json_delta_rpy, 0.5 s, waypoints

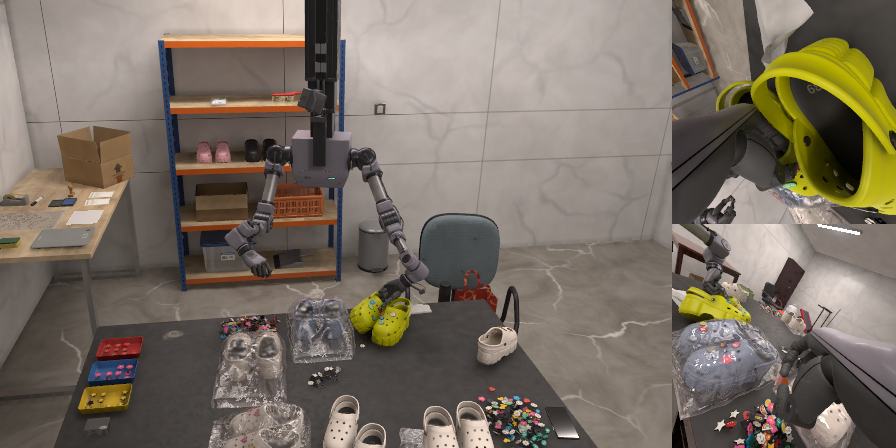R 613 -171 216, 10 31 -95, 61 73 30, 2, tips 16 33 108, 22 56 109, 5 45 62, -12 43 56, -28 40 51. L 603 345 112, 72 -60 -36, 66 41 63, 9, tips 15 -32 124, 21 -57 126, 5 -56 126, -11 -40 66, -27 -38 60. Base. Camera 2938 378 1478, -92 -9 -39, -11 99 1

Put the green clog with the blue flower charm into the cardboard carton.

{"right": {"position": {"x": 0.6, "y": -0.7, "z": 0.2}, "rotation": {"roll": 0.0, "pitch": 0.0, "yaw": -0.1}, "grip": 0.00, "thumb": {"thumb_x": 2.3, "thumb_y": 9.2, "thumb_z": -5.1}, "index": {"index_x": -0.1, "index_y": -5.3, "index_z": -2.1}, "middle": {"middle_x": 0.0, "middle_y": 0.0, "middle_z": -0.1}, "ring": {"ring_x": 0.1, "ring_y": 0.1, "ring_z": 0.0}, "little": {"little_x": 0.2, "little_y": 0.1, "little_z": -0.1}}, "left": {"position": {"x": -1.0, "y": -3.1, "z": 33.9}, "grip": 0.00, "thumb": {"thumb_x": 1.1, "thumb_y": -9.6, "thumb_z": -2.3}, "index": {"index_x": -0.3, "index_y": 7.2, "index_z": -1.7}, "middle": {"middle_x": 0.0, "middle_y": 7.0, "middle_z": -2.8}, "ring": {"ring_x": 0.0, "ring_y": 0.0, "ring_z": -3.0}, "little": {"little_x": 0.0, "little_y": 0.0, "little_z": -2.6}}, "base": {"forward": 0.0, "left": 0.3, "turn_left": 0.0}}
